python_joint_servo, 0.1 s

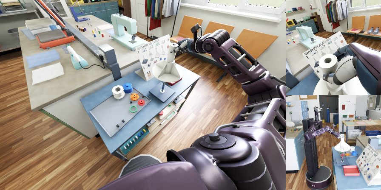R joints 31 79 -12 106 67 -53 86, 539 -376 1171, 56 56 -61, 71 -70 0, 34, tips 14 16 104, 20 63 105, 5 62 105, -9 36 47, -18 35 43. Torso joints 707. Base. Head -22 51. Camera 121 -32 1422, 58 -23 -78, -37 -93 0
arm.servo_j([0.544, 1.383, -0.207, 1.856, 1.165, -0.933, 1.499])
arm.gripper.move(0.034)
arm.move_thumb(0.014, 0.016, 0.104)
arm.move_index(0.020, 0.063, 0.105)
arm.move_middle(0.005, 0.062, 0.105)
arm.move_ring(-0.009, 0.036, 0.047)
arm.move_little(-0.018, 0.035, 0.043)
torso.move(0.707)
base.move(0.000, 0.000, 0.000)
head.move(-0.376, 0.898)

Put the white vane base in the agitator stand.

arm.servo_j([0.491, 1.387, -0.204, 1.854, 1.148, -0.885, 1.510])
arm.gripper.move(0.020)
arm.move_thumb(0.018, 0.051, 0.091)
arm.move_index(0.018, 0.044, 0.100)
arm.move_middle(0.005, 0.044, 0.099)
